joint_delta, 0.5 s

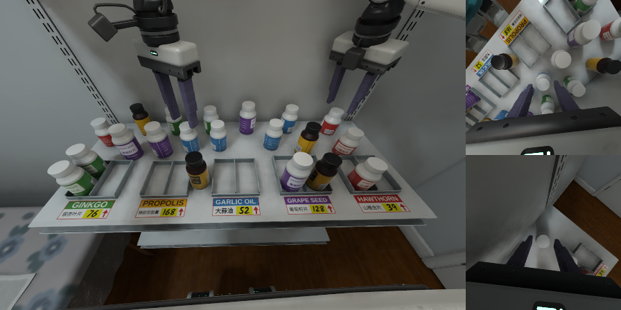R joints 116 43 -104 76 93 -99 91, 556 -353 109, 11 -21 -97, -88 -47 0, 57. L joints 125 20 -112 79 -56 88 15, 497 103 115, 0 0 -100, 60 80 -1, 55. Torso joints 344. Base. Head -3 48. Camera 149 -4 351, 67 -4 -74, -6 -100 0

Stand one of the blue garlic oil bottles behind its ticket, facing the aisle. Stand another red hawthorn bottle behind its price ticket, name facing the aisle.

R476513498526487524517500 L483507492523484473510500 B500500500 E500500
